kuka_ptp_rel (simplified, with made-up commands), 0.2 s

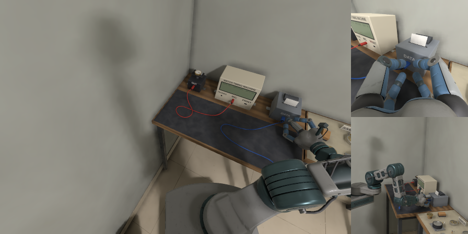R joints 69 18 59 115 -74 1 49, 458 -443 865, 96 4 -28, -16 -73 -66, 31, tips 0 -25 157, 25 0 157, 0 25 157, -26 0 157. Torso joints 550. Base. Camera 14 160 1515, 61 -2 -79, -3 -100 0

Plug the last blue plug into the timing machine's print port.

PTP_REL {A1 -0.93, A2 1.37, A3 -9.79, A4 9.95, A5 6.21, A6 -2.60, A7 -1.15}
GRIP(31.6)
